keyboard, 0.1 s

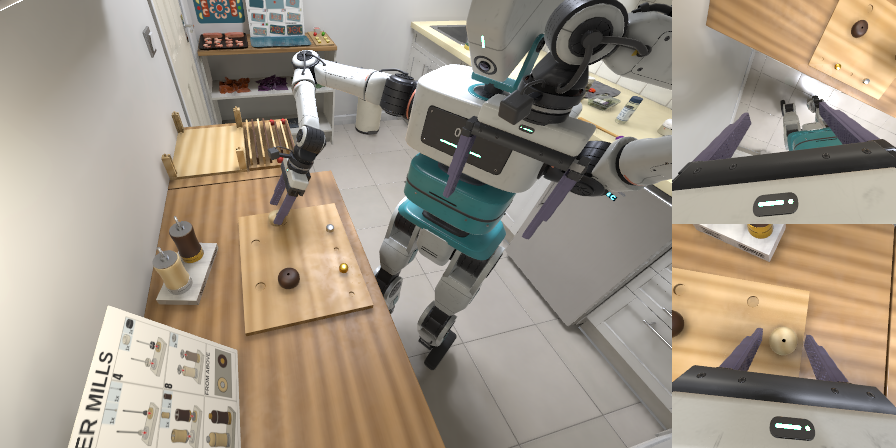R -159 658 698, -42 90 -12, -27 0 96, 78. L 266 337 379, 0 100 0, -73 0 68, 128. Base. Camera 719, 3 71 70, 100 -4 0

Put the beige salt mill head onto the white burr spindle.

R> f7
